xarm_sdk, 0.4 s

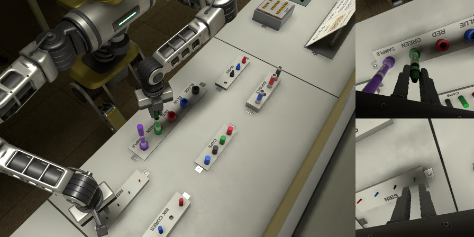R 369 -450 85, 0 0 -100, -18 -98 0, 16. L 293 -104 132, 0 0 -100, 54 84 0, 18. Base. Camera 667 -479 906, -33 43 -84, 80 60 0
right.set_servo_cartesian([368.7, -450.0, 85.4, 179.9, -0.3, -10.1])
right.set_gripper_position(122)
left.set_servo_cartesian([293.0, -103.9, 132.2, 179.9, 0.0, 147.5])
left.set_gripper_position(139)
base.move(0.0, 0.0, 0.0)

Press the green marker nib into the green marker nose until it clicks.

right.set_servo_cartesian([368.8, -449.9, 44.7, 179.9, -0.3, -10.1])
left.set_servo_cartesian([293.0, -103.7, 118.8, 179.9, 0.0, 147.5])
left.set_gripper_position(111)
